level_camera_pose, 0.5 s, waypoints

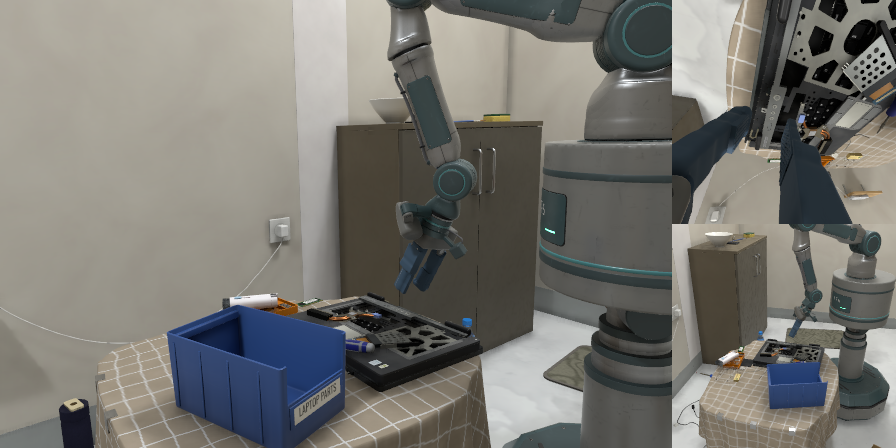R 134 321 1032, -38 90 21, -79 -19 -58, 41. Camera 420, 0 18 98, 100 3 0
R533580508462590521421481442041

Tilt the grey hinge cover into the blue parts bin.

R533592507462590521422481441032
